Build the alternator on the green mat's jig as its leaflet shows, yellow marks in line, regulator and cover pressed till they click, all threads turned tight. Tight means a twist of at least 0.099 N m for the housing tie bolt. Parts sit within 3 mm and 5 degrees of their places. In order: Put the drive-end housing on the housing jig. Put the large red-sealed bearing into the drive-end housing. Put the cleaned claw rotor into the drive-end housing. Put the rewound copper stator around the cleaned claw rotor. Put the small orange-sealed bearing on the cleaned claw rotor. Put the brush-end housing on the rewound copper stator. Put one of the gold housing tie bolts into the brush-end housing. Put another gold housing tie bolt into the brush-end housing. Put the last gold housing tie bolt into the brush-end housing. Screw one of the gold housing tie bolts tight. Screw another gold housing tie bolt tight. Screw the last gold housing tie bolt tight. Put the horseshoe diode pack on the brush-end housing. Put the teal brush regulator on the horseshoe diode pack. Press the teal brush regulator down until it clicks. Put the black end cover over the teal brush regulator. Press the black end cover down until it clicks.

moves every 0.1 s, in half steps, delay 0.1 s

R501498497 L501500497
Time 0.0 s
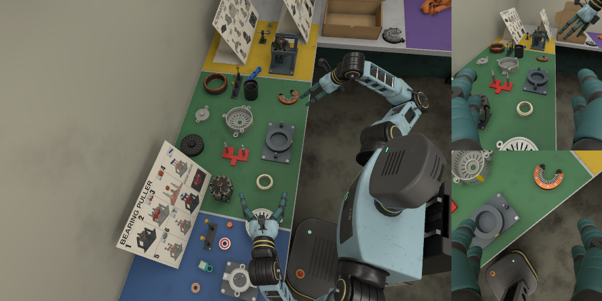C561 R565733436467590529579509561112t519434631i519566631m481566631r481434631e644729409 L504716322505524597600495496112t519566631i519434631m481434631r481566631e529766235

B499497502
B498490506
B496481512
B494471518
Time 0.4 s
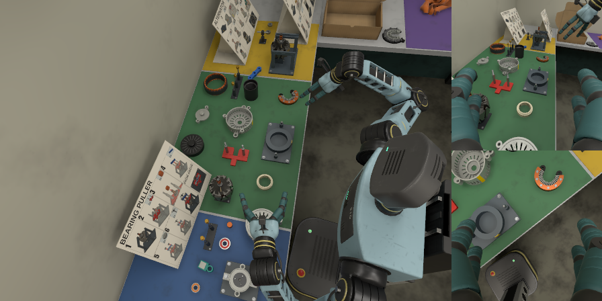C561 R565732437467590528578509562112t519434631i519566631m481566631r481434631e644728411 L504717322504524597600495497112t519566631i519434631m481434631r481566631e531766236

B492462523
B491455527
B490448531
B489443535
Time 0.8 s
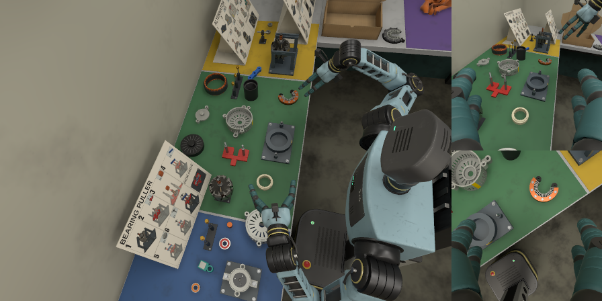C561 R564733451465590526573509568112t519434631i519566631m481566631r481434631e644729428 L513716331497524597600495505112t519566631i519434631m481434631r481566631e544766245

B488440537
L503498501 B488439538
B488438538
B489440537
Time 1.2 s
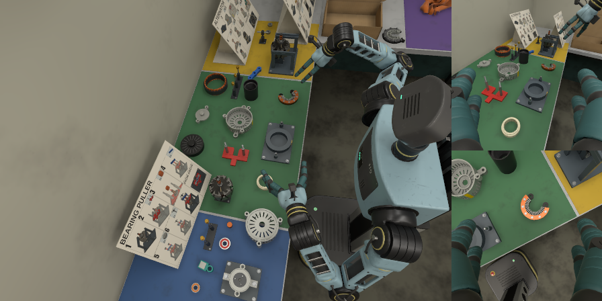C561 R561733470462590521565509576112t519434631i519566631m481566631r481434631e643728456 L523716346485524596599495516112t519566631i519434631m481434631r481566631e563766263

B489443535
B490447532
B491453529
B492461524
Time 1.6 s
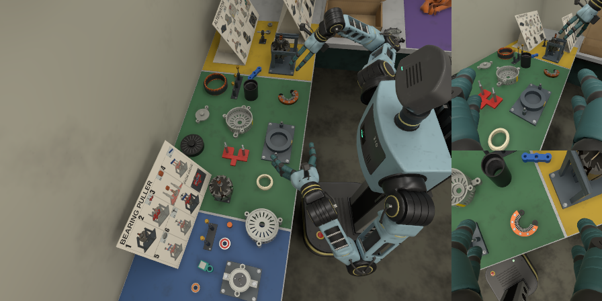C561 R556733488460590517557509582112t519434631i519566631m481566631r481434631e639728483 L532716360476524594596495526112t519566631i519434631m481434631r481566631e580765282

B493470519
B495479513
B498488507
hold
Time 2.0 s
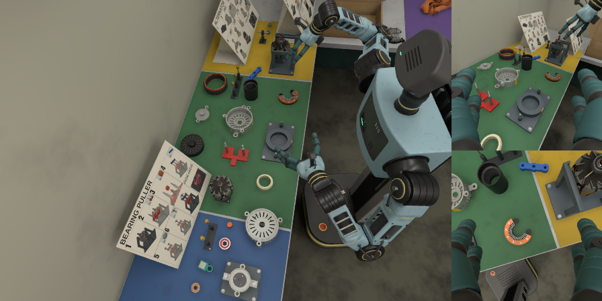C561 R553733496460590515552509585112t519434631i519566631m481566631r481434631e635728497 L535716367471524592595495531112t519566631i519434631m481434631r481566631e589766294

hold
hold
hold
hold
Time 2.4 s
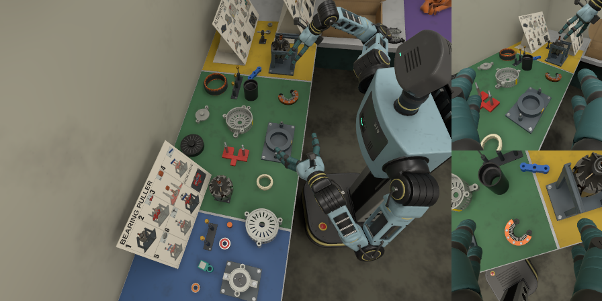C561 R552733495460590515552509585112t519434631i519566631m481566631r481434631e635728498 L535716367471524593595495531112t519566631i519434631m481434631r481566631e590765295

hold
hold
hold
hold
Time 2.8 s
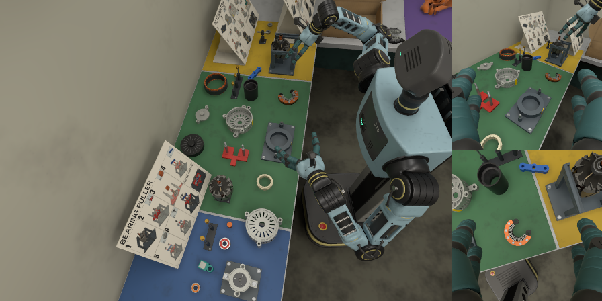C561 R552733496460590515552509585112t519434631i519566631m481566631r481434631e635728498 L535716367471524593595495531112t519566631i519434631m481434631r481566631e589765295

Rt500496498i500504498m500504498r500496498
Rt500486493i500514493m500514493r500486493
Rt500478487i500523487m500523487r500477487
Rt500477484i500524484m500524484r500476484
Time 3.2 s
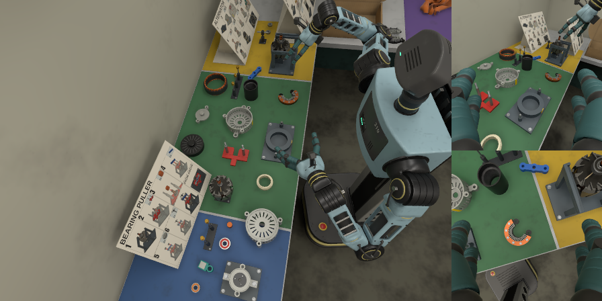C561 R552733496460590515552509585112t519425627i519573628m481573628r481426628e635728498 L535716367471524593595495531112t519566631i519434631m481434631r481566631e589765295

Ri500517487m500517487r500483487
hold
hold
hold
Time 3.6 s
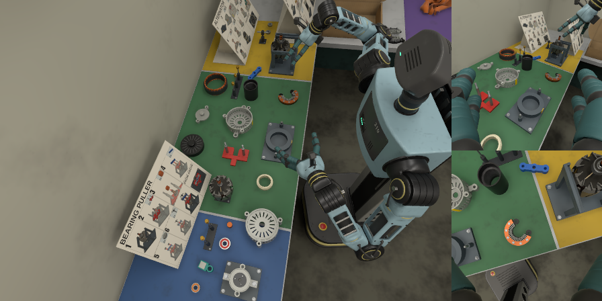C561 R552733496460590515552509585112t519407614i519594613m481594613r481406613e635728498 L535716367471524593595495531112t519566631i519434631m481434631r481566631e589765295

hold
R502500499498500501500
R497506499494504501500
R492512502487506502500e490514498
R484522503481510502500e483526497
R476532500474514501500e473536495
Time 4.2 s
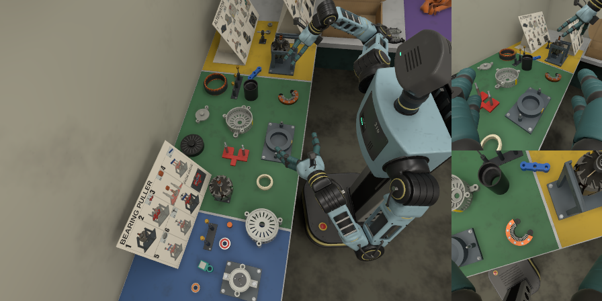C561 R551734496460591513554512584112t519407614i519594613m481594613r481406613e635729498 L535716367471524593595495531112t519566631i519434631m481434631r481566631e589765295

R466544498465518501500e468542493
R456554492460520499500e460548490
R447564485454522497500e452554487
R434572473451522494500e439558483
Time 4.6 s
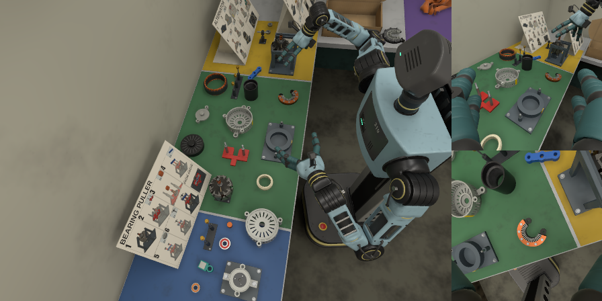C561 R546741496460592499561527574112t519407614i519594613m481594613r481406613e629736497 L535716367471524592595495531112t519566631i519434631m481434631r481566631e589765295

R422578457449520491500e426558480
R411580438450518488500e414556477
R402580420452514483500e404550475
R397578403457512478500e396542472
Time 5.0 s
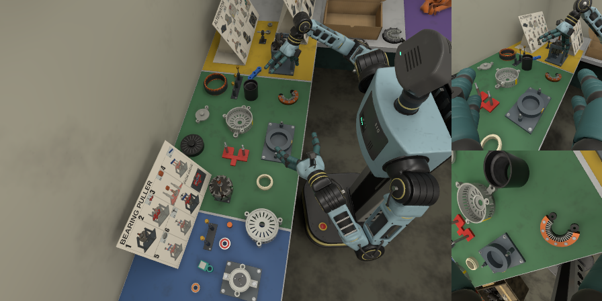C561 R533755489464590476572543555112t519407614i519595613m481595613r481406613e617745494 L535716367471524592595495532112t519566631i519434631m481434631r481566631e590765295

R396572388466508474500e388530469
R398564378474506473500e382518465
R403554373485504472500e381504463
R410546375495502471500e381490463
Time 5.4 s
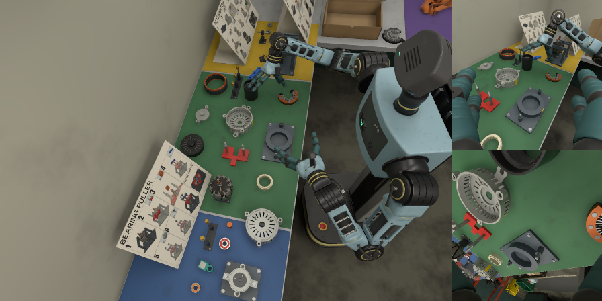C561 R515768471477588458581541541112t519407614i519595613m481595613r481406613e598751489 L535716367471524592595495532112t519566631i519434631m481434631r481566631e589765295

R418538384507502472500e384474466
R427530402515504475500e392462467
R435522423523506478500e401452469
R441516446530508484500e411446471
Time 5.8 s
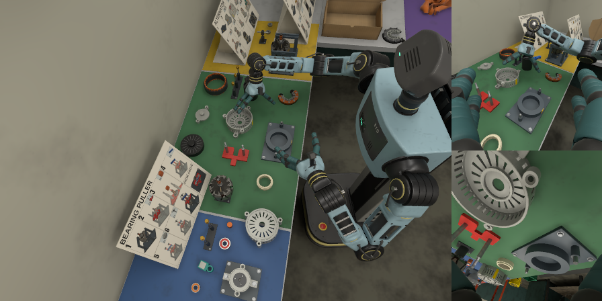C561 R500776451493591459588525540112t519407614i519595613m481595613r481406613e577747483 L535716367471524592595495532112t519566631i519434631m481434631r481566631e590765295

R446508466536510487500e421442473
R452502487539514493500e433442476
R457494503538514495500e446442479
R460490514535514499500e454444482
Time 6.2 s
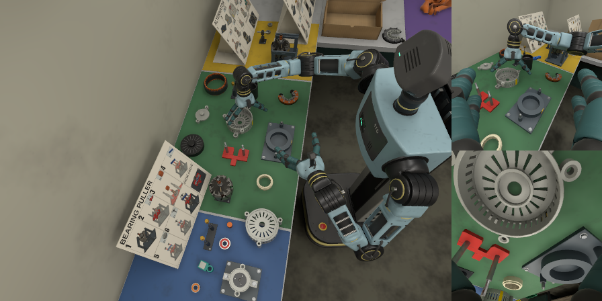C561 R491779444501597477592508538112t519407614i519595613m481595613r481406613e563738478 L535716367471524592595495532112t519566631i519434631m481434631r481566631e589766295

R466486521531514501500e465448486
R473484522526512503500e473460489
R481486520520510504500e482472491
R491490513512506503500e488484494
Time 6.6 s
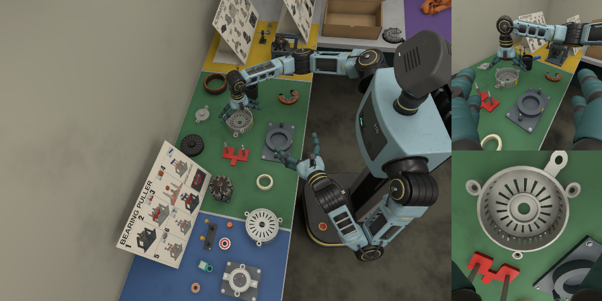C561 R484777448501600496595500531112t519407614i519595613m481595613r481406613e556729475 L535716367471524593595495531112t519566631i519434631m481434631r481566631e590766295

hold
R501496502
hold
hold
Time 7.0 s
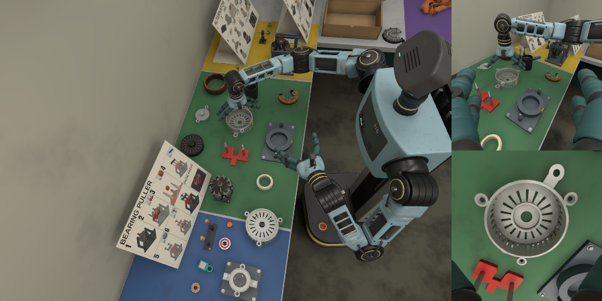C561 R482776450500600501596500529112t519407614i519595613m481595613r481406613e554727475 L535716367471524593595495531112t519566631i519434631m481434631r481566631e589766295

hold
hold
R504498498
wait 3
R504506500t500513508i500487509m500487509r500513509
R504512500
R502516499t500506504i500489507m500489507
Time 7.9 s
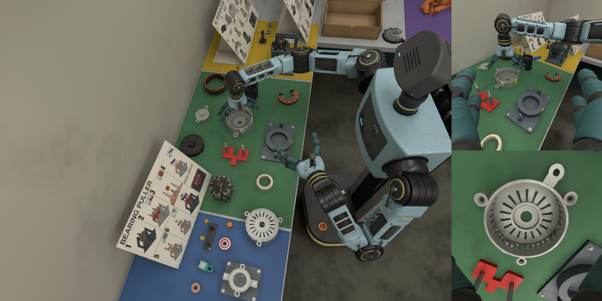C561 R483777449500600501596500529112t519414619i519589617m481589617r481411617e555727475 L535716367471524593595495531112t519566631i519434631m481434631r481566631e589766295

R502518499t500503502i500497501m500497501r500503501
R502518499i500497501m500497501r500503501
R502520499501500502500m500498501
R502530499t500513506i500481509m500481509r500519509
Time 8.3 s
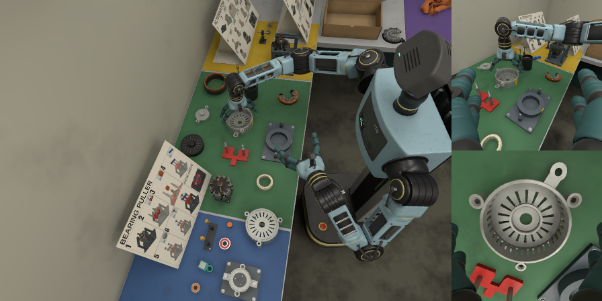C561 R483780449500600501596500529112t519419622i519582621m481582621r481418621e555728475 L535716367471524593595495531112t519566631i519434631m481434631r481566631e589766295

R502540499t500501500i500499501m500499501r500501501
R502540499
R503530501t500494497i500507496r500493496
hold
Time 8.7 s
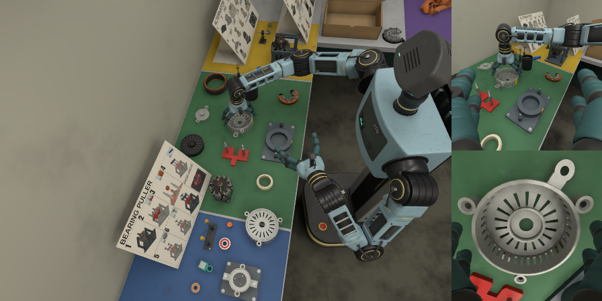C561 R483786449499600502596500529112t519422623i519578624m481578624r481422624e555730474 L535716367471524593595495531112t519566631i519434631m481434631r481566631e589766294

hold
hold
Rt500506504i500495504m500492505r500506504
Rt500512508i500489507m500486508r500511507
Rt500512507i500488507m500487507r500511507
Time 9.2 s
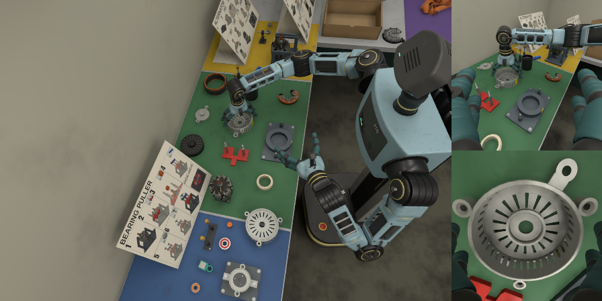C561 R483788450499600502596500529112t519421623i519579623m481579624r481421623e555731474 L535716367471524593595495531112t519566631i519434631m481434631r481566631e589766295

Rt500512505i500488506m500488505r500511506
Rt500500499i500489504m500501500r500499500
Rt500508503i500492503m500489504r500510504
Rt500524507i500469507m500465507r500533507
R502500499t500540508i500447504m500443504r500557505
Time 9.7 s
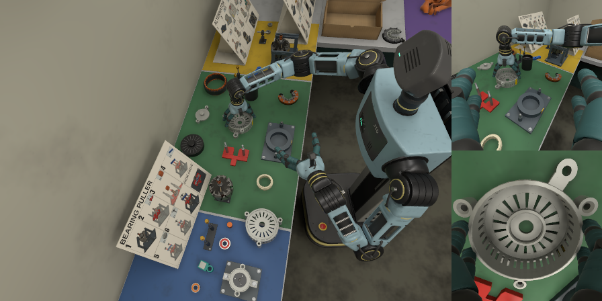C561 R483788450499600502596500529112t519428628i519569629m481570629r481428628e555731474 L535716367471524593595495531112t519566631i519434631m481434631r481566631e589766295

Rt500543506i500440501m500437501r500562502
Rm500437500r500561501
Ri500440501
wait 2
R509470496 Lt500488500i500512500m500512500r500488500
R517436490
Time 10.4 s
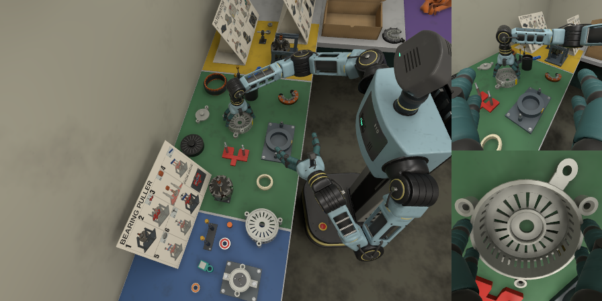C561 R483787449499600502596501529112t520432629i519568630m481568630r481432629e555731474 L535716367471524593595495531112t519566631i519434631m481434631r481566631e589766295

R535416477 Lt500489500i500511500m500511500r500489500
R556416460 Lt500489499i500511499m500511499r500489499
R580428445 Lt500489500i500511500m500511500r500489500
R593440434499498498500 Lt500489500i500511500m500511500r500489500
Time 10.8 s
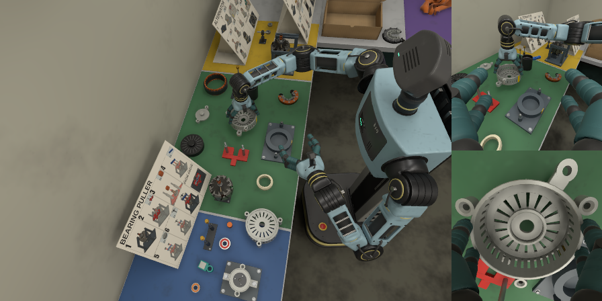C561 R489775445499600502596501529112t520432629i519568630m481568629r481432630e557728478 L535716367471524593595495531083t519549631i519450631m481450631r481550631e589766295

R601450428 Lt500496500i500506500m500506500r500494500
R604456424501496497500e511486519 Lt500485499i500523498m500523498r500477498
R607464423e506476517 Lt500497500i500504500m500504500r500496500
R609472422e502478513 Lt500486498i500521497m500521497r500479497
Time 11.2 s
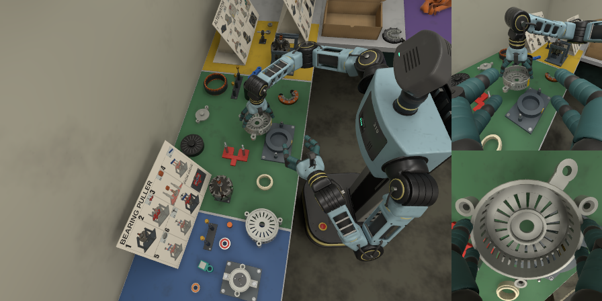C561 R506767433498600502595501530112t520432629i519568630m481568629r481432630e561728483 L535716367471524593595495531054t519536631i519465631m481465631r481535631e589766295

R605488428499498498500t498541505i501439501m501436500r501560501e500490504 Lt500504500i500494500m500494500r500506500
R595504433i501439501m501436500r501560501e495490498
R574528450498498496500i501439501m501436500r501559501e498502496
R550544465i501439501m501436500r501559501e501510497
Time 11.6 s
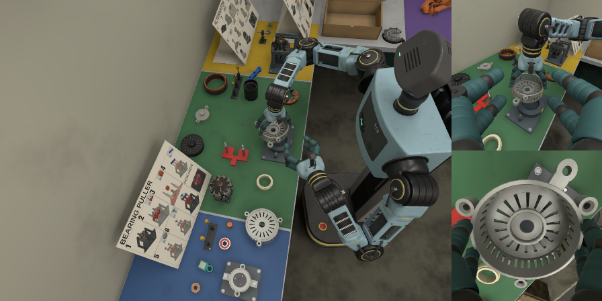C561 R523766420498600503595501531112t520432629i519568630m481568629r481432630e561725484 L535716367471524593595495531057t519537631i519464631m481464631r481536631e589766295

R529538482499498498500i501440501m501436500r501559501
R514518491i501440501m501436500r501559501
Ri501440501m501436500r502559501
R504498498i502440501m502436500r502559501
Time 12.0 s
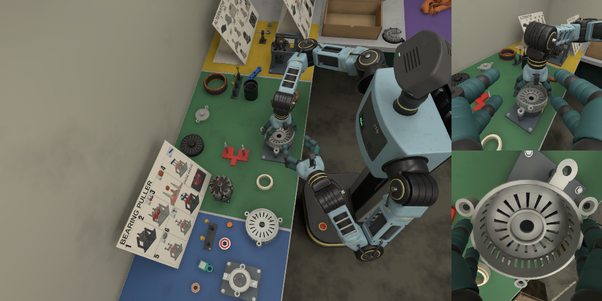C561 R527772417499600502595500532112t520432629i519568630m481568629r481432630e561726484 L535716367471524593595495531061t519539631i519461631m481461631r481539631e589766295

Ri502440501m502436500r502559501
Ri502440501m502436500r502559501
Ri502440501m502436500r502559501
Ri502440501m502436500r502559501
Ri502440501m502436500r502559501 L504498500
Ri502440500m502436499r502559501
Rt498541505i502440500m502436499r502559501
Ri502440500m502436499r502559501
Ri502440500m502436499r502559501
Ri502440500m502436499r502559501
Ri502440500m502436499r502559501
R504500498i502440500m502436499r502559501
R504504498499500503500i502440500m502436499r502559501
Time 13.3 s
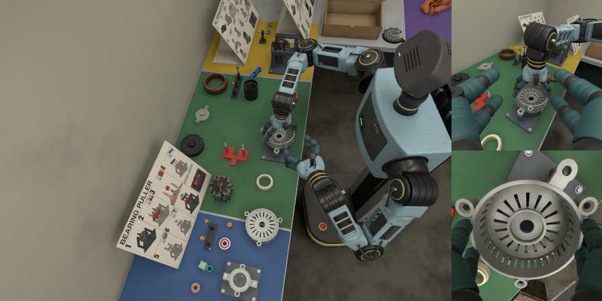C561 R528772417499600502595500532112t520432629i519568630m481568629r481432630e561726484 L535716367471524593595495531061t519539631i519461631m481461631r481539631e589766294

R504508498i502440500m502436499r502558501
R502510499i502440500m502436499r502558501
R502510499i502440500m502435499r502558501
R502510499i502440500m502435499r503558501
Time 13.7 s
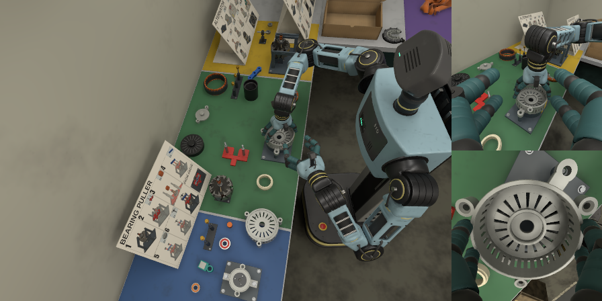C561 R528774417498600502595501532112t520432629i519568630m481568629r481432629e562727484 L535716367471524593595495531061t519539631i519461631m481461631r481539631e589766294

R502510499i503440500m503435499r503558501
R502510499i503440500m503436499r503558501
R504512498t497542505i503440500m503436499r503558501
R503514496i503440500m503435499r503558501
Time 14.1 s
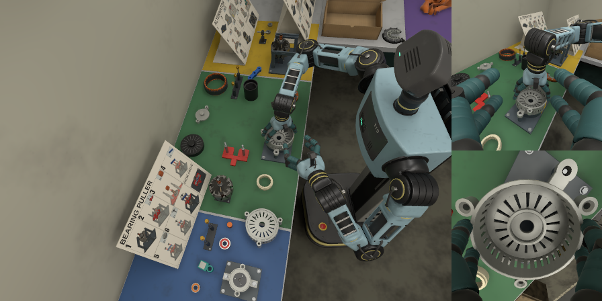C561 R528776417498600502595501532112t520432629i519568630m481568629r481432629e562728484 L535716367471524593595495531061t519539631i519461631m481461631r481539631e589766295

R503512496i503440500m503435499r503558501
R504510498i503440501m503436500r503558502
R504508498i503440501m503436500r503558502
Ri503440501m503436500r503558502
